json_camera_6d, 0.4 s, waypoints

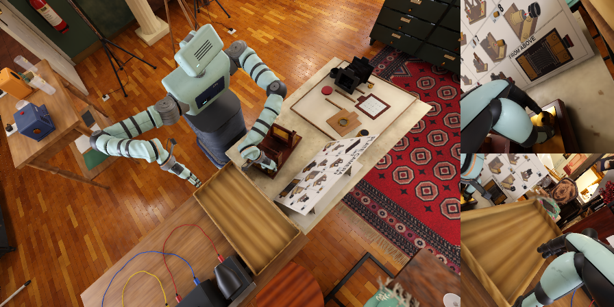R -166 100 868, 20 40 89, 75 52 -40, 81, tips 13 -10 103, 18 89 104, 3 90 105. L 197 83 1028, 20 40 90, -93 -21 30, 12, tips 14 -23 104, 12 -59 105, 6 -38 58. Base. Camera 1037, -20 -40 -89
{"right": {"position": [-0.166, 0.100, 0.868], "rotation": [0.628, -0.753, 0.197, 0.752, 0.522, -0.403], "gripper": 0.081, "thumb": [0.013, -0.010, 0.103], "index": [0.018, 0.089, 0.104], "middle": [0.003, 0.090, 0.105]}, "left": {"position": [0.197, 0.083, 1.028], "rotation": [-0.303, 0.894, -0.330, -0.933, -0.207, 0.296], "gripper": 0.012, "thumb": [0.014, -0.023, 0.104], "index": [0.012, -0.059, 0.105], "middle": [0.006, -0.038, 0.058]}, "base": [0.000, 0.000, 0.000]}

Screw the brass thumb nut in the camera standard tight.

{"right": {"position": [-0.166, 0.100, 0.868], "rotation": [0.628, -0.752, 0.198, 0.752, 0.522, -0.403], "gripper": 0.081, "thumb": [0.013, -0.010, 0.103], "index": [0.018, 0.089, 0.104], "middle": [0.003, 0.090, 0.105]}, "left": {"position": [0.197, 0.083, 1.028], "rotation": [-0.303, 0.894, -0.330, -0.933, -0.207, 0.296], "gripper": 0.000, "thumb": [0.010, -0.035, 0.102], "index": [0.016, -0.046, 0.102], "middle": [0.006, -0.038, 0.057]}, "base": [0.000, 0.000, 0.000]}
